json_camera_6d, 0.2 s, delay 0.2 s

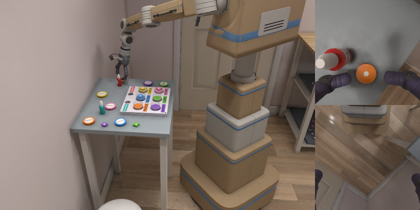R 276 -461 1552, 2 84 54, -85 30 -43, 126, tips 0 -74 146, 0 74 147. L -214 -154 1635, -20 89 42, -51 -46 73, 41, tips 0 29 130, 0 -29 131. Base. Camera 1559, -2 -84 -54
{"right": {"position": [0.276, -0.461, 1.552], "rotation": [0.529, 0.452, -0.718, -0.848, 0.303, -0.435], "gripper": 0.126, "thumb": [0.000, -0.074, 0.146], "index": [0.000, 0.074, 0.147]}, "left": {"position": [-0.214, -0.154, 1.635], "rotation": [-0.837, 0.065, -0.543, -0.508, -0.459, 0.729], "gripper": 0.041, "thumb": [0.000, 0.029, 0.130], "index": [0.000, -0.029, 0.131]}, "base": [0.000, 0.000, 0.000]}

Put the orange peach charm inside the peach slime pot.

{"right": {"position": [0.276, -0.461, 1.552], "rotation": [0.529, 0.453, -0.717, -0.848, 0.302, -0.435], "gripper": 0.126, "thumb": [0.000, -0.074, 0.146], "index": [0.000, 0.074, 0.147]}, "left": {"position": [-0.214, -0.133, 1.648], "rotation": [-0.837, 0.063, -0.544, -0.508, -0.460, 0.728], "gripper": 0.042, "thumb": [0.000, 0.030, 0.131], "index": [0.000, -0.029, 0.130]}, "base": [0.000, 0.000, 0.000]}
